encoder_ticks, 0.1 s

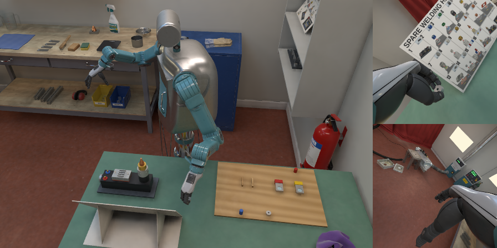R joints 29 47 -16 118 40 -90 31, 472 -315 249, 0 0 -100, 100 0 0, 96, tips 15 -12 123, 21 106 124, 4 106 125. L joints -22 7 74 126 32 -86 -4, 130 591 151, -1 1 -100, -64 -77 0, 15, tips 16 -31 124, 24 -61 125, 7 -61 125. Torso joints 450. Base. Camera 338 1417 1283, -19 -75 -64, -97 25 -1
2378,2582,1870,3394,2503,1027,2395,96,15,-12,123,21,106,124,4,106,125,1803,2133,2889,3487,2416,1074,2002,15,16,-31,124,24,-61,125,7,-61,125,450,0,0,2048

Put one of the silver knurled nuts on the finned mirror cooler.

2377,2582,1870,3394,2503,1028,2395,96,15,-12,123,21,106,124,4,106,125,1809,2146,2818,3530,2446,1048,1979,1,18,-44,120,23,-53,123,6,-55,122,450,0,0,2048
